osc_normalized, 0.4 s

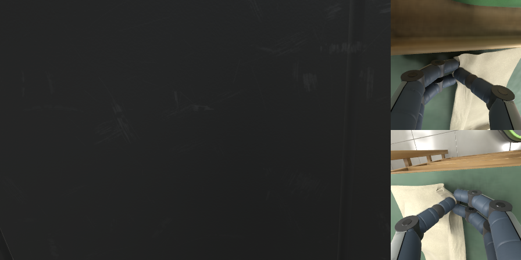R 445 102 25, 21 -20 -96, -72 63 -29, 0, tips 0 -10 144, 12 6 145, -12 2 146. L 597 288 25, 22 -20 -96, 72 -63 29, 0, tips 0 6 142, 12 -5 145, -12 -6 144. Base. Camera -263 -30 635, 93 11 -35, 7 -99 -12

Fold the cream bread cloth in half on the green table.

[0.000, 0.000, 0.000, 0.000, 0.000, 0.000, 0.72, 0.000, -0.085, 0.024, 0.000, 0.082, 0.018, 0.000, 0.131, 0.020, 0.000, 0.000, 0.000, 0.000, 0.000, 0.000, 0.73, 0.000, 0.139, 0.045, 0.000, -0.145, 0.033, 0.000, -0.114, 0.028, 0.000, 0.000, 0.000]
